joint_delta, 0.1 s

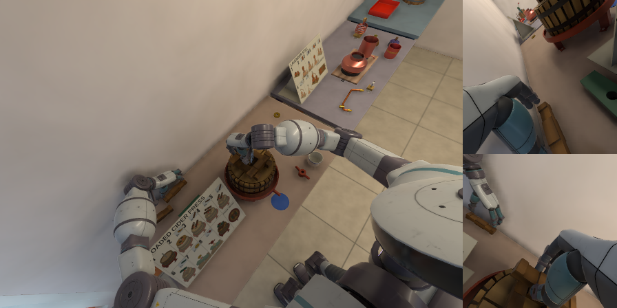R joints 67 31 -49 122 28 -99 47, 656 -53 274, 2 -7 -100, 99 17 0, 24, tips 22 36 153, 29 80 154, 6 80 155. L joints 86 41 -80 61 113 -53 -78, 842 269 70, 13 1 -99, -19 98 -2, 112, tips 21 9 153, 30 -124 155, 6 -124 155. Torso joints 492. Base. Camera 244 264 1104, 44 -30 -85, -64 -77 -6

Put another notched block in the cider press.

R494503498506498500501485t502527491i500482494m500490496 L500500500500499500500500i500500500m500500500 B500500500
